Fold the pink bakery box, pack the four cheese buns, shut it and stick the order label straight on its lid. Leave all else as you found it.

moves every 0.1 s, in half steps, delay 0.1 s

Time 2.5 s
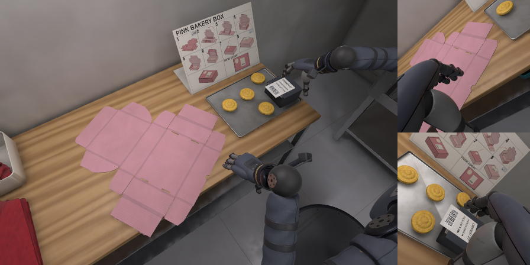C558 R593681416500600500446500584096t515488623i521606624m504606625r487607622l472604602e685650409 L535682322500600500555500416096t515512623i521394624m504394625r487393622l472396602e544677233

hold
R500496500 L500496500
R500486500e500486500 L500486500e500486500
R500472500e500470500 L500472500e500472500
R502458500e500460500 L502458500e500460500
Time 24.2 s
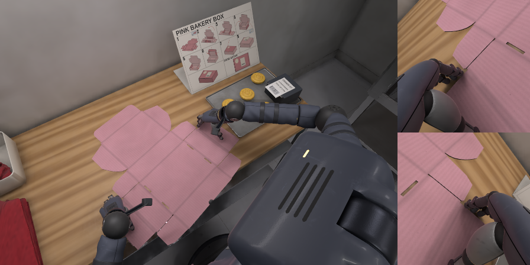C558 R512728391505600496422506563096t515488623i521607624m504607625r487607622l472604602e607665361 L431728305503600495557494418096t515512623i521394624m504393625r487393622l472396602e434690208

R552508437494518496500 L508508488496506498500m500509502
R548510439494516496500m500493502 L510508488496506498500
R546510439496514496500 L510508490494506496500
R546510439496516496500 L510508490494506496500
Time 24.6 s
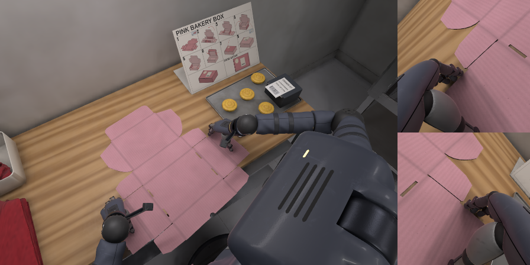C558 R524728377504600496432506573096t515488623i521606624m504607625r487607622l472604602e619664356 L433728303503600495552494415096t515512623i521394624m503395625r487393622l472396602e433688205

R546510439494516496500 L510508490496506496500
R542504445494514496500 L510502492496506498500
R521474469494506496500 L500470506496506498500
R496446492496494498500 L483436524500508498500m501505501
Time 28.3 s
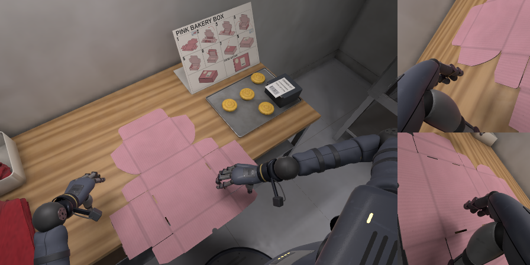C558 R530718324482598500403482515096t515488623i521604625m504607625r487607622l472604602e640659334 L412705314501600506491506401096t515512623i521394624m504394626r487393622l472396602e427675213

hold
hold
Lt502499501i500499500
Lt527482503i501490496m500494499r500498500
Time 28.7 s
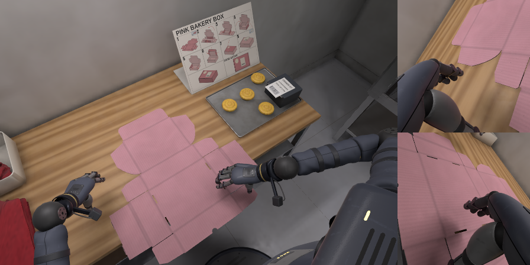C558 R530718324482598500403482515096t515488623i521604625m504607625r487607622l472604602e640659334 L412705314501600506491506401096t515512623i521394624m504394626r487393622l472396602e427675213

Lt554452493i503480490m500481496r499489496l498497498
Lt558424473i505467477m500467488r497475488l495493495
Lt528410455i505471476m500463480r496471483l491486488
Lt492427458m500473481l490485486
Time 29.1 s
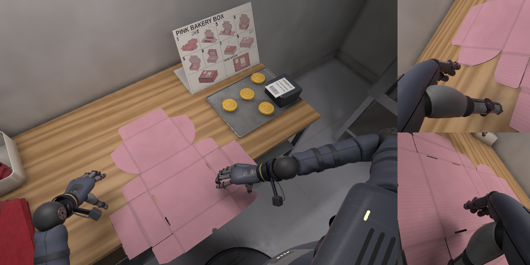C558 R530718325482598500403482515096t515488623i521604625m504607625r487607622l472604602e640659334 L412705314501600506491506401081t567472618i524375615m504375622r486382618l470394601e427675213

Lt478457475i501493492m500486489r498489491l493487488
Lm500495495r499493493l496494493
Lt493494497i500499499m500498498r499494494l498496496
Rt502501501i500503499 Lt495497499r499496495l499499499
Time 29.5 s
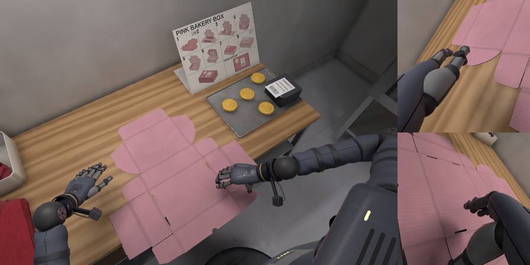C558 R530718325482598500403482515096t515488623i521604625m504607625r487607622l472604602e640659334 L412705314501600506491506401032t560399576i527357597m504348603r483358601l461381590e427675213

Rt527518503i501509496m500506499r500502499 Ll499497497
Rt554548493i503525486m500519496r499511496l498503498 Lt497498499r500498497l500500499
Rt557577473i505532478m500530490r497525488l495507495 Lr500498497
Rt527590455i505530478m500537481r496529483l491514488
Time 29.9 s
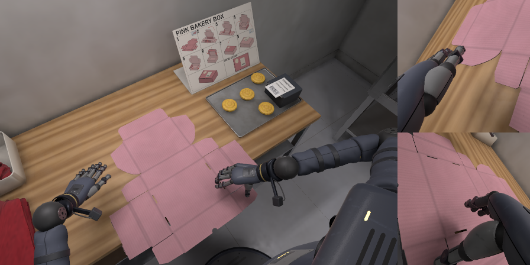C558 R530718325482598500403482515089t555515623i523617619m504619623r487613619l471605602e640659334 L412705314501600506491506401030t556397575i527357597m504347602r483357600l461380589e427675213

Rt493573458i503517485m501524485l490515486 Lt501500499l499496495
Rt479543474i501508492m501513489r498510492l493513488
Rt481518490i500503496m500507493r499509492l496506493
Rt490506497i500503496m500505495l498504496 Lt499500500
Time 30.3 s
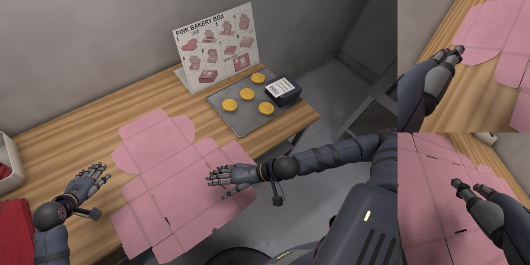C558 R530718324482598500403482515031t563599577i526641601m505649606r483639603l462619590e640659334 L412705314501600506491506401029t556396574i527357597m504347602r483358601l461380589e427675213

R498508486t495503499r499504495l499501499 L498508504502500500500
R493526454500502502500r499502497l499503497 L492530516506500500500
R488542426500504506500l500500499 L487548526510500500500
R487548414502506506500r500502497 L487554528512500500500
